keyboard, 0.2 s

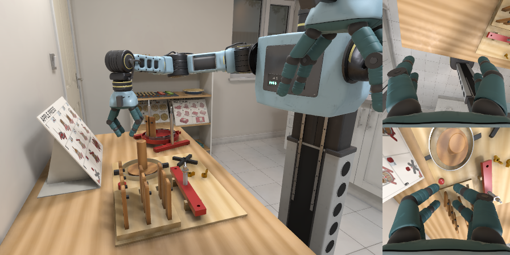R -213 230 738, 1 100 0, 100 -1 0, 24, tips 19 -20 131, 19 20 131, -19 20 131, -19 -20 131. L 195 45 325, 0 100 0, -51 0 86, 112, tips 19 66 131, 19 -66 131, -19 -66 131, -19 66 131. Base. Camera 1212, 0 28 96, 100 0 0

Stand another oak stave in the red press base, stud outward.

R> a4 f19 s38 q9
